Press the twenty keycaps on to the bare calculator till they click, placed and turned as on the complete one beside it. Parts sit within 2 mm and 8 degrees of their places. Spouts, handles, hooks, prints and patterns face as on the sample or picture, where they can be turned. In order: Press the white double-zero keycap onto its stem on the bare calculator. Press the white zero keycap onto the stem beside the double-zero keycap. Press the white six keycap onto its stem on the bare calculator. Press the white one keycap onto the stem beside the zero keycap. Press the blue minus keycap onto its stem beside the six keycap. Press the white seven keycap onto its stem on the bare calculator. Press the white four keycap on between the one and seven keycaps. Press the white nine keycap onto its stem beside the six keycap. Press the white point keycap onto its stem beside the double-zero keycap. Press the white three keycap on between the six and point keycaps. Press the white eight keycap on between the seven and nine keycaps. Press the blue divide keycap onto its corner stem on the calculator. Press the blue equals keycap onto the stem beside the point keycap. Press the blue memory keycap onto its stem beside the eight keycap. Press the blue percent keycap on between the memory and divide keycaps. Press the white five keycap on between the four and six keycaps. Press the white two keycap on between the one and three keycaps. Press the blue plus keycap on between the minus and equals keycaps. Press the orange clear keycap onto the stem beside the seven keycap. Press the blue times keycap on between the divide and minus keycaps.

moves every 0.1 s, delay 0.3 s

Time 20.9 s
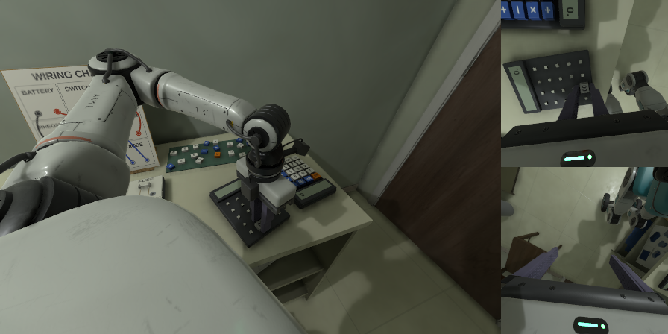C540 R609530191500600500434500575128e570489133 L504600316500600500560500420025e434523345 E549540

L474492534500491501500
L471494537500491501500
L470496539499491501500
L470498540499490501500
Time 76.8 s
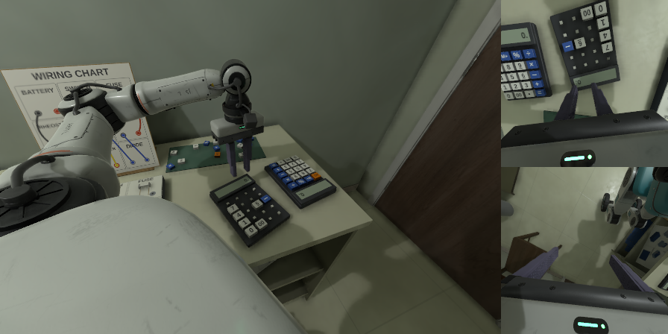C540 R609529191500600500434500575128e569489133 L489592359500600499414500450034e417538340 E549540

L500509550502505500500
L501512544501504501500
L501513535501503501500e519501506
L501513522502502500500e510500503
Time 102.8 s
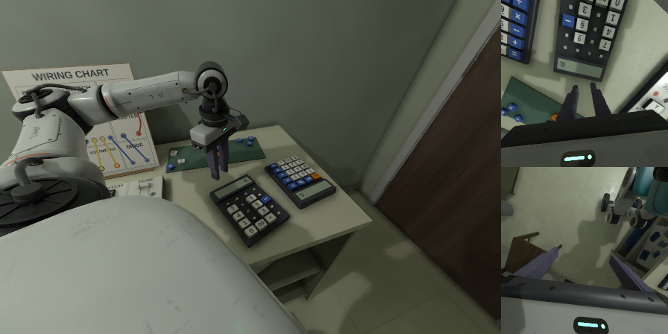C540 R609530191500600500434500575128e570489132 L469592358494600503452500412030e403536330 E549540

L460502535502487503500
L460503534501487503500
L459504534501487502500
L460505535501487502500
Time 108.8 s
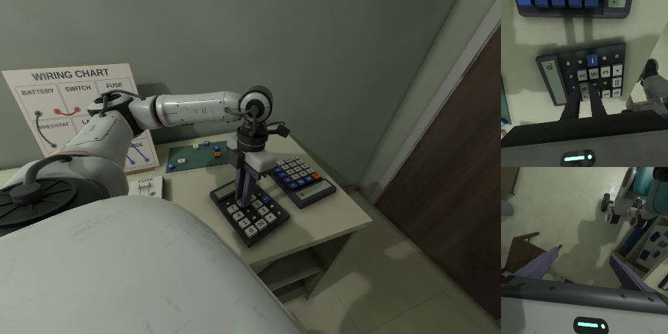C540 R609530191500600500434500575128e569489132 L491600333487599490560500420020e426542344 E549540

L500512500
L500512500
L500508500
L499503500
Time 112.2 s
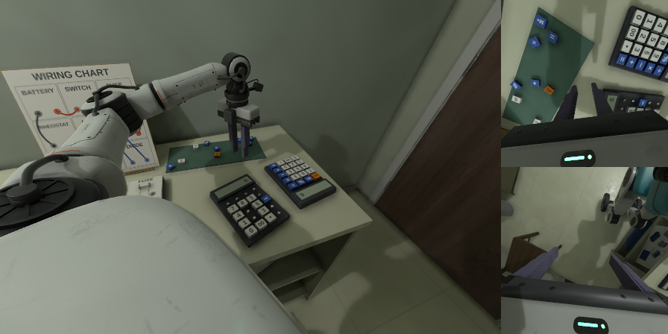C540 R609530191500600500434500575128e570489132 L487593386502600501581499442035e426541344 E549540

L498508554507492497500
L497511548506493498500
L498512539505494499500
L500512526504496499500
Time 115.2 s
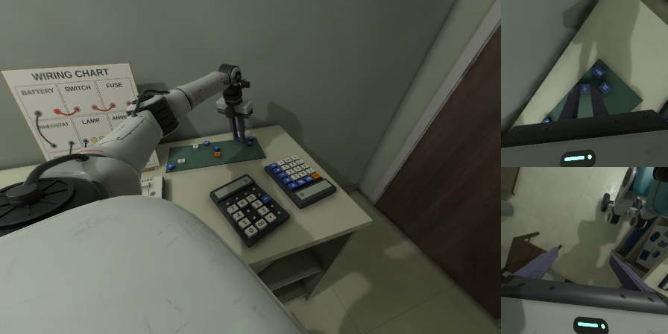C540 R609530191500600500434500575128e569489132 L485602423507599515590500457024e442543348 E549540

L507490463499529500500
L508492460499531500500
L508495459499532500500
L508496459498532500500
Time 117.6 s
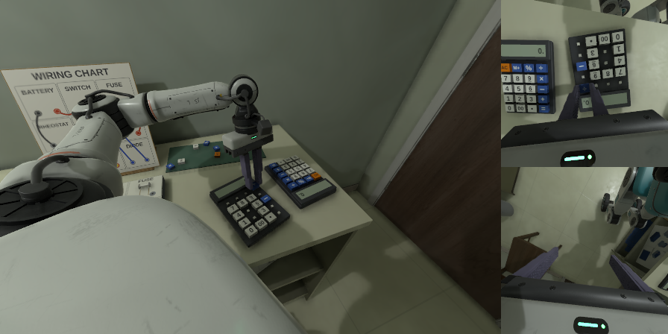C540 R609529191500600500434500575128e569488133 L500598348510599487420500439024e420542341 E549540

L500506500
L500507500
L500509500
L500512500
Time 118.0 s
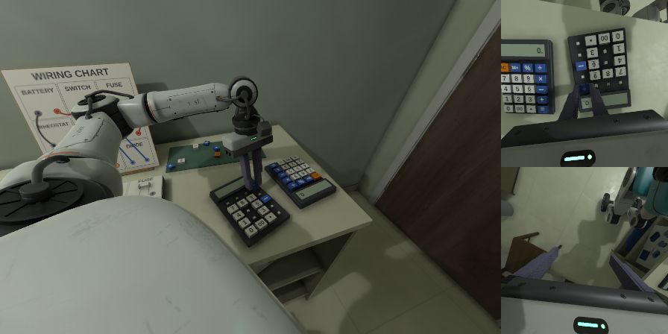C540 R609529191500600500434500575128e569488133 L500600348510599487420500439024e420542341 E549540

L500514500
L499516500
L499513500
L499506500
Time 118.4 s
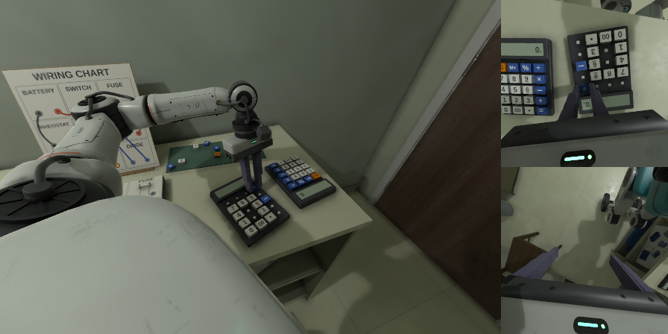C540 R609530191500600500434500575128e570489133 L500601348511599487420501439024e420542342 E549540

L499503500
L500502500
hold
hold
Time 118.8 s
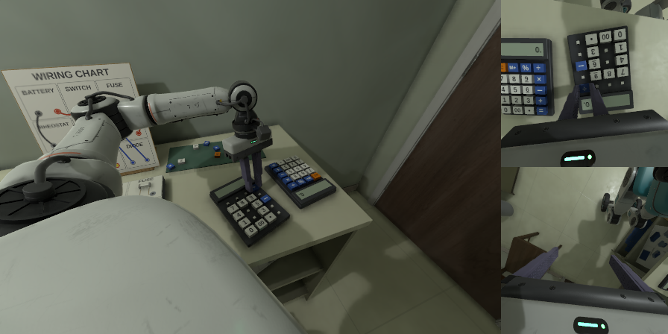C540 R609530191500600500434500575128e569489133 L500601348511599487420501439024e420542341 E549540

L500500500500500500500
hold
hold
hold
L500500500500500500510
L500500500500500500506
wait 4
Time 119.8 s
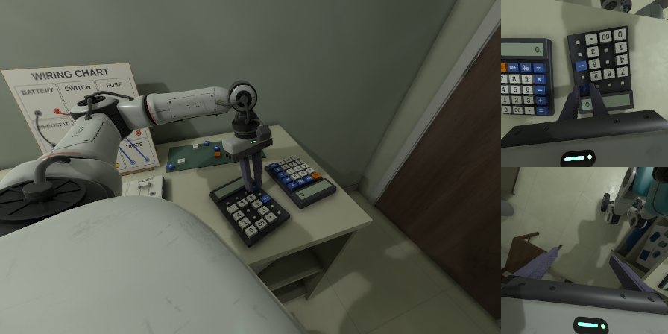C540 R609529191500600500434500575128e569488133 L500601348511599487420501439024e419542341 E549540

hold
L500496500
L500491500499501501500
L499487507500502501500
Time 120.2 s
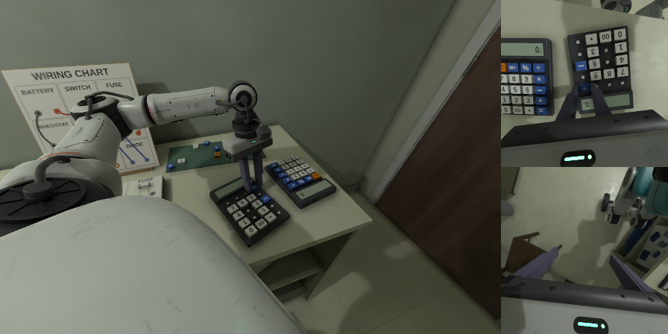C540 R609529191500600500434500575128e569488133 L500601348511599487420501439030e420542341 E549540

L499485516501503501500
L498486528502504502500
L498489539504506502500
L497493546505507503500
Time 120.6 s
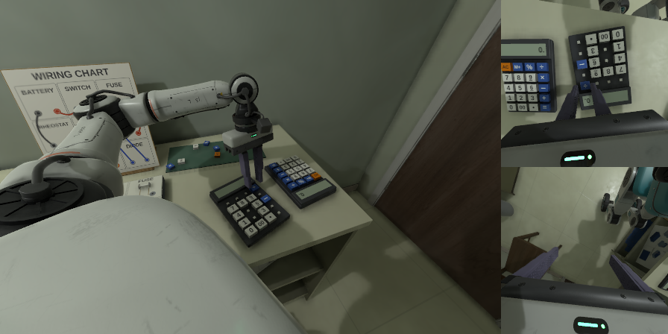C540 R609529191500600500434500575128e569488133 L500597350510599487419500441030e421542342 E549540

L497496549505508503500
L497499550505508503500
L497501551505508503500
L497502552506508502500
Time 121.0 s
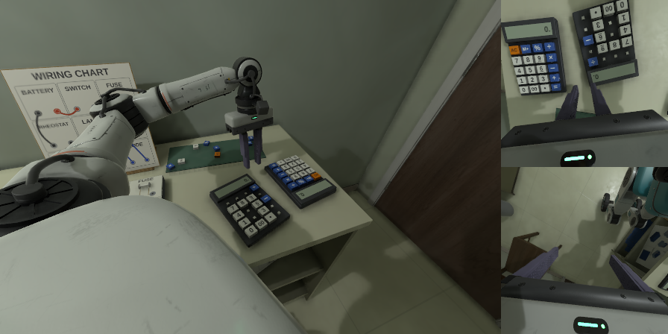C540 R609529191500600500434500575128e569488133 L498592371504600492413500451030e429542345 E549540

L497504551506509502500
L497506551507509502500
L497508550507508502500
L497511545506507502500
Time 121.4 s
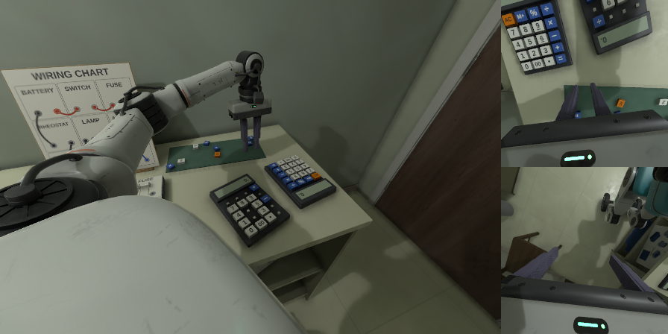C540 R609529191500600500434500575128e569489133 L497593393500600498407500462030e440542348 E549540

L498513538505506502500
L499513527504504501500
L499512516503502500500
L499508508
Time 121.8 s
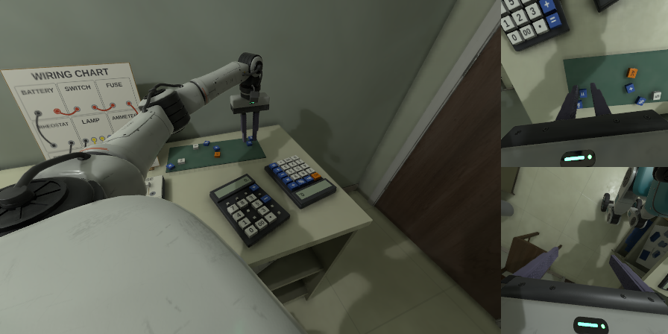C540 R609529191500600500434500575128e569489133 L496597410498600504404500472030e450541349 E549540

L500503503502500500500
hold
L500500500
hold
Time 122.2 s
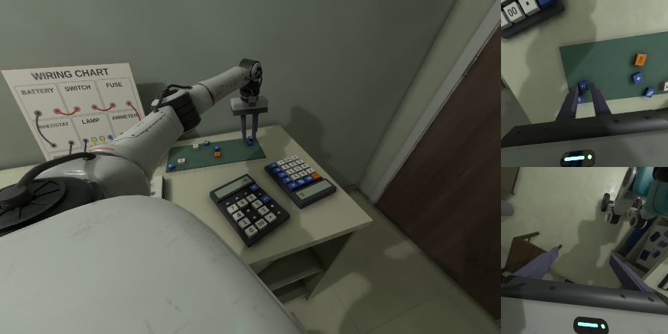C540 R609529191500600500434500575128e569489133 L495601416498600507403500474030e456541349 E549540

L500504500500503500500
L500508500500506500500
L500509500
L500507500500502500500
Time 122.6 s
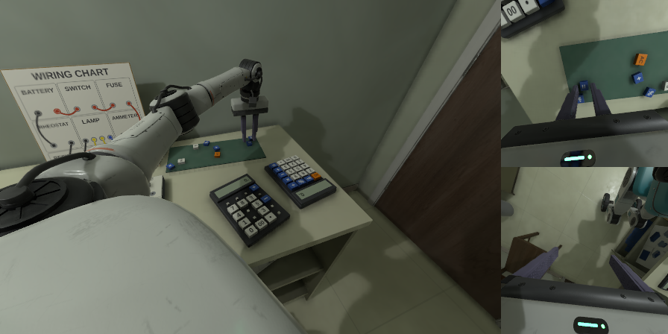C540 R609529191500600500434500575128e569488133 L496601416498600508403500475030e455542349 E549540

L500504500
hold
hold
L500500500500499500470
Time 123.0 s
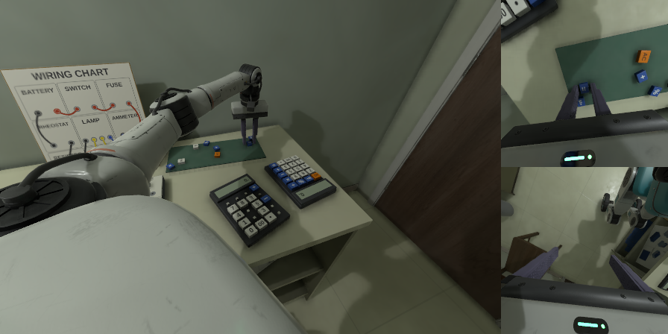C540 R609529191500600500434500575128e569488133 L496604416498600508402500481030e454543349 E549540

hold
hold
hold
hold
hold
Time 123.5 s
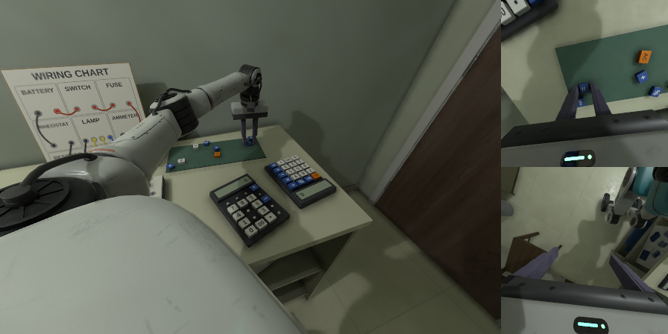C540 R609529191500600500434500575128e569488133 L495605416498600508402500480030e454543349 E549540

hold
L500495500
L500488500
L502484493500496500500
L504483484500490500500
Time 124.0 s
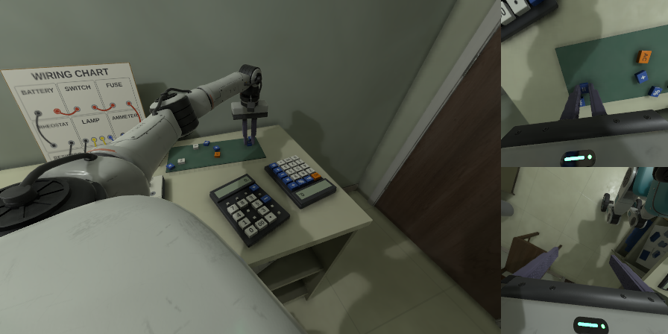C540 R609529191500600500434500575128e569488133 L496605416498600508402500480020e454543349 E549540

L506485472500482500500
L509488461499475500500
L510491454499471500500
L511493451499469500500
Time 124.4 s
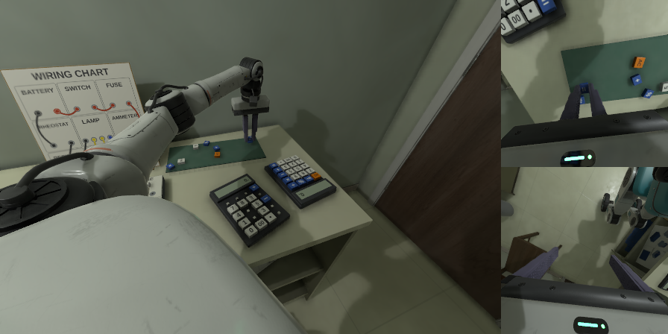C540 R609529191500600500434500575128e569488133 L497597412498600509405500469020e449542349 E549540

L511495450498469500500
L511496451498468499500
L512497450499468499500
L512497450499468500500e499498500
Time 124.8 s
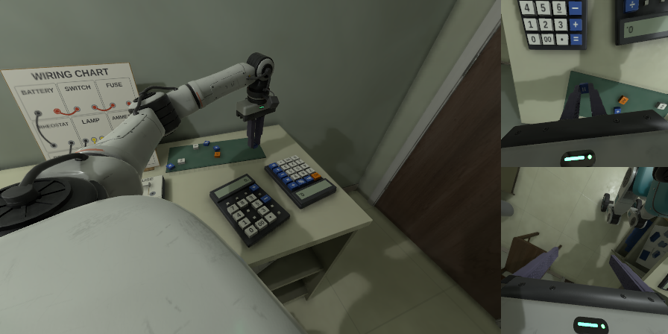C540 R609529191500600500434500575128e569488133 L501593391494600507428501431020e443543348 E549540

L512498450499468500500e502492501
L512499449499468500500e503493501
L512501449498468499500e504494501
L512502450498467499500e506498501
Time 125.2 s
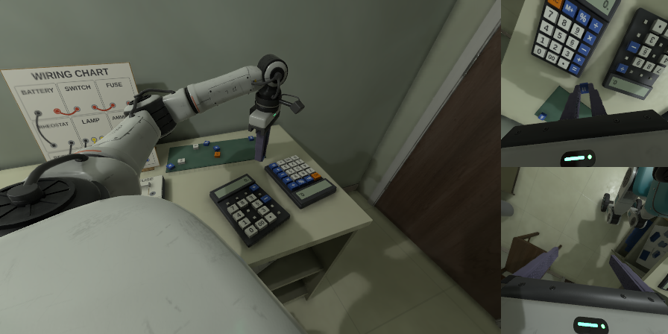C540 R609529191500600500434500575128e569488133 L506592372493600504463501407020e441543348 E549540

L512503450499467500500e511502501
L512505450499468500500e514503501
L511507456499472500500e514503501
L509509463499476500500e512504501
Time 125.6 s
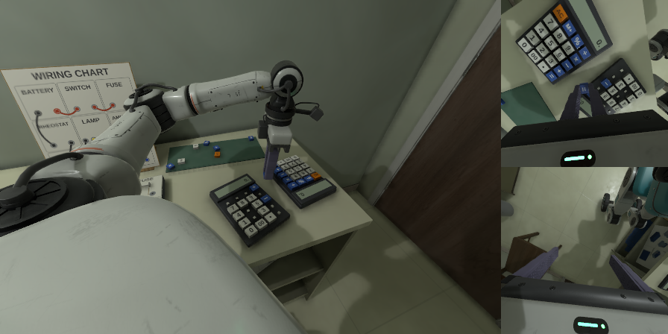C540 R609529191500600500434500575128e569488133 L511592350492600500512501401020e443541348 E549540

L507509474499482500500
L504510484500490500500
L502507492500495500500
hold
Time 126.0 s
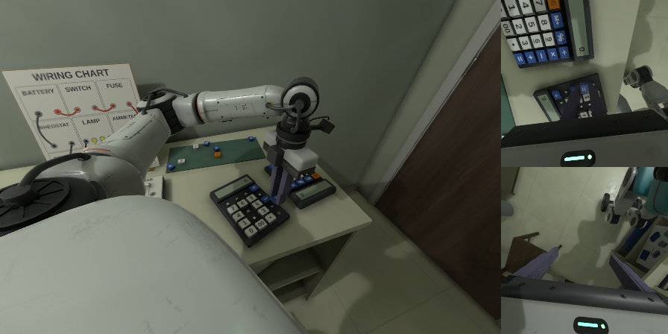C540 R609530191500600500434500575128e569489132 L516595330493600496552501415020e448543349 E549540

hold
L500500501
hold
hold
